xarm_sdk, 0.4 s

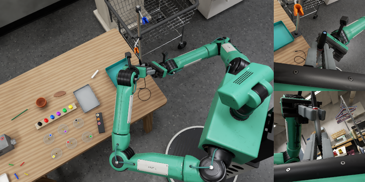R 526 -130 432, 49 69 53, 87 -40 -28, 11. L 543 -132 484, -2 -75 -67, -97 -15 20, 11. Camera 268 471 1628, 19 -37 -91, -92 -38 -4
right.set_servo_cartesian([526.3, -130.0, 431.5, -28.0, -53.1, -91.9])
right.set_gripper_position(84)
left.set_servo_cartesian([543.3, -131.8, 483.6, 163.5, -46.0, -69.2])
left.set_gripper_position(86)

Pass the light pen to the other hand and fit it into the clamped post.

right.set_servo_cartesian([526.6, -130.3, 431.6, -28.2, -53.1, -91.7])
right.set_gripper_position(385)
left.set_servo_cartesian([543.4, -131.2, 483.6, 163.5, -45.9, -69.2])
left.set_gripper_position(0)
